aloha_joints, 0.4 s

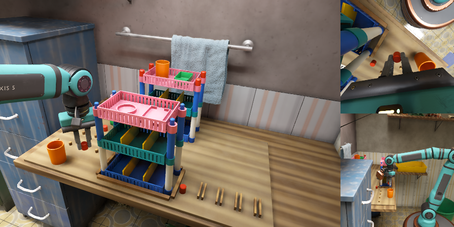R joints -5 -17 122 0 75 -58, 471 36 102, 0 0 -100, -89 45 0, 20. Camera 111 -514 563, 75 46 -48, 55 -84 5
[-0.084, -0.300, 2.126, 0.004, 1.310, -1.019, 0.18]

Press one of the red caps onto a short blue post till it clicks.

[-0.057, -0.323, 1.927, -0.002, 1.535, -1.390, 0.10]
